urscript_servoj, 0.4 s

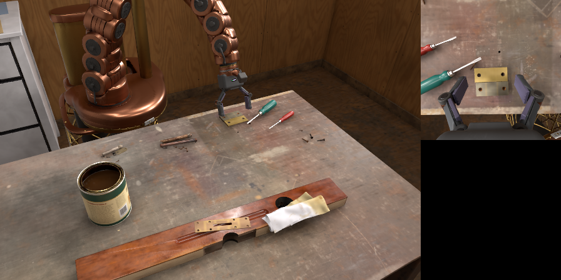R joints -44 6 -18 28 20 11 45, 423 356 36, 43 0 -90, 0 -100 0, 91. Torso joints 531. Camera 1262 -137 697, -70 33 -63, 43 91 1
servoj([-0.7733, 0.1115, -0.3105, 0.4845, 0.3561, 0.1989, 0.7922])
rq_move(13)
set_torso([0.531])

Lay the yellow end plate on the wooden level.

servoj([-0.7621, 0.1286, -0.3070, 0.4888, 0.3564, 0.1743, 0.7889])
